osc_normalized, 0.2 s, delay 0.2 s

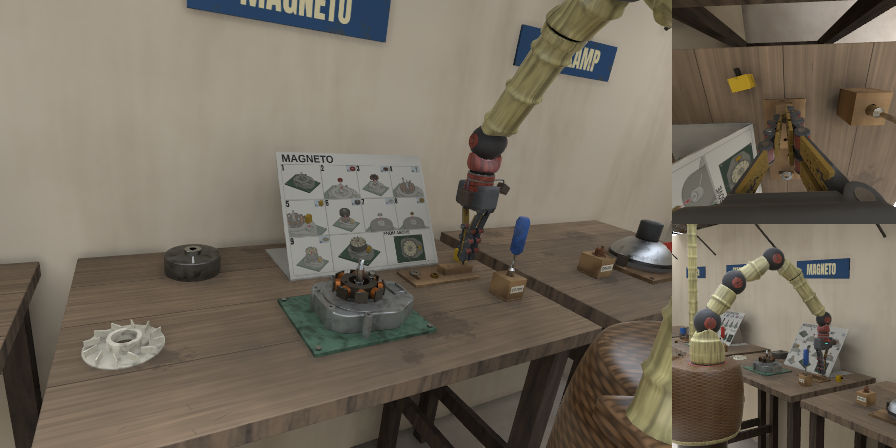R 644 87 59, 1 0 -100, -93 -38 0, 6. Base. Camera -292 526 405, 95 -10 -30, -8 -99 10

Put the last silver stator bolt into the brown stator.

[-0.127, 0.169, 0.142, 0.003, 0.002, -0.052, 1.00, 0.000, 0.000, 0.000]
